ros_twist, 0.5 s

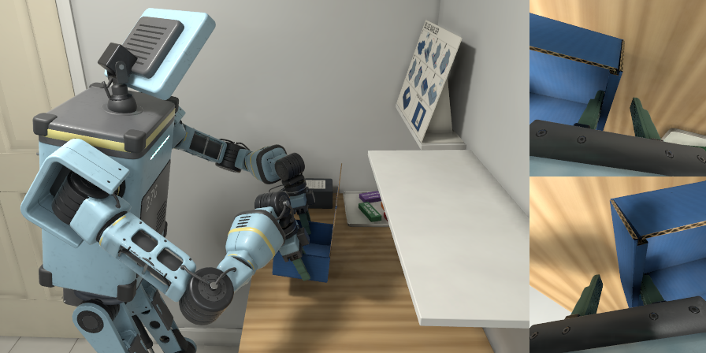R 487 -52 114, 38 3 -92, -1 100 3, 50. L 493 203 93, 26 -13 -96, 7 99 -11, 41. Base. Camera 501 -1132 865, -9 91 -41, 100 9 -4

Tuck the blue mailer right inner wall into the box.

right_twist: {linear: {x: 0.024, y: 0.040, z: -0.045}, angular: {x: 0.09, y: -0.06, z: 0.07}}
right_gripper: {position: 0.049}
left_twist: {linear: {x: 0.005, y: 0.042, z: -0.021}, angular: {x: 0.10, y: -0.07, z: 0.08}}
left_gripper: {position: 0.040}
cmd_vel: {linear: {x: 0.000, y: 0.000}, angular: {z: 0.000}}
